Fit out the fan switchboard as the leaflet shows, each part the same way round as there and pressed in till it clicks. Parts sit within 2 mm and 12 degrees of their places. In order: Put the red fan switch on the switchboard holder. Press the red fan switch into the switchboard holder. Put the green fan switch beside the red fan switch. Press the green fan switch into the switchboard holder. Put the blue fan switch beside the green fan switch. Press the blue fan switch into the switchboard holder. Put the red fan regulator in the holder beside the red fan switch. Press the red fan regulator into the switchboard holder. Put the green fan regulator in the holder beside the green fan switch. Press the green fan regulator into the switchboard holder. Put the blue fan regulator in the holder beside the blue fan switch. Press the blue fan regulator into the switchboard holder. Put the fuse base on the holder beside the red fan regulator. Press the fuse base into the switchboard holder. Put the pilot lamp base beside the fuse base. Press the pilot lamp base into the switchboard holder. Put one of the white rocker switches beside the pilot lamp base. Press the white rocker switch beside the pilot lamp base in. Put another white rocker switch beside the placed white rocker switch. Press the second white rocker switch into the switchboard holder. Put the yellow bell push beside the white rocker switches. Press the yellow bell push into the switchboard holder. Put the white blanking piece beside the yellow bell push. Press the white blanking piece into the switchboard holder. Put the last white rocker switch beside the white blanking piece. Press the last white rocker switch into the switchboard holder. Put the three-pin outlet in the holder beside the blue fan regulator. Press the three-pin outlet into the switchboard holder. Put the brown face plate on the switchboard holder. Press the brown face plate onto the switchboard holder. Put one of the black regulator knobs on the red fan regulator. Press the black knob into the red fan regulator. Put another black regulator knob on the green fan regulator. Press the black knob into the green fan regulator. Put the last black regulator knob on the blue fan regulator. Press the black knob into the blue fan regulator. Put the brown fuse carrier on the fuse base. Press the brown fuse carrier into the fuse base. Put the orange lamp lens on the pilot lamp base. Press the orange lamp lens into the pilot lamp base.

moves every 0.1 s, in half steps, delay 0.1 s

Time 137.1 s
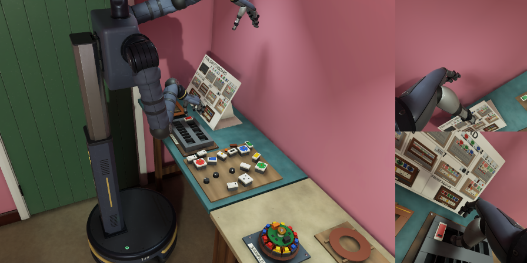C534 R509736635507600502597493523056t515511624i524582625m506582625r490540566l479540559e471703549 L564618637500600500408500460096t515512623i521394624m504394625r487393622l472396602e487601679

R600494435499556503500e518496511
R602498434499558503500e525494515
R602500434499558503500e527492521
R599500433499556503500e530490523
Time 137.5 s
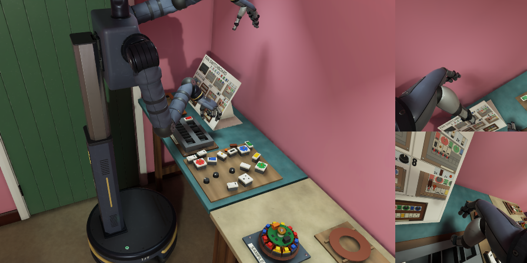C534 R531735621504600500598496481054t515512624i524581625m506581625r490540566l479540559e475702551 L564618638500600500408500460096t515512623i521394624m504394625r487393622l472396602e487601679

R601498432501556502500e538488525
R602500434501558502500e544484528
R600504435501558502500e550480532
R597510434500556500500
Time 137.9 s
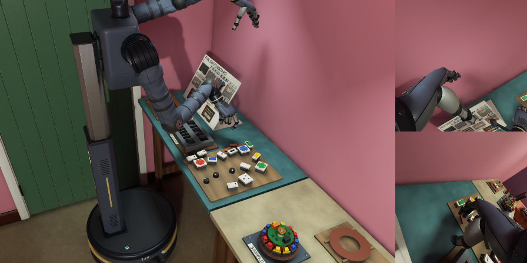C534 R553735606502600499581498441054t515512624i524581625m506581625r490540566l479540559e482699556 L564618638500600500408500460096t515512623i521394624m504394625r487393622l472396602e487601679

R595524434500556500500
R591536439501554502500
R571536452501544502500
R546528470502530499500
